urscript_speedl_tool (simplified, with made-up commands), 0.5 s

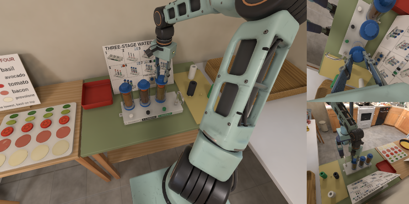R 44 490 558, 0 100 0, -82 0 58, 36. Base. Head -15 52. Camera 715, 0 78 62, 100 0 0

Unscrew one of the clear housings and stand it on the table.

speedl(in_tool([0.000, -0.001, -0.003, 0.01, -0.01, -1.67]), a=5)
rq_move(206)
set_base([0.000, 0.000, 0.000])
set_head([0.00, 0.00])
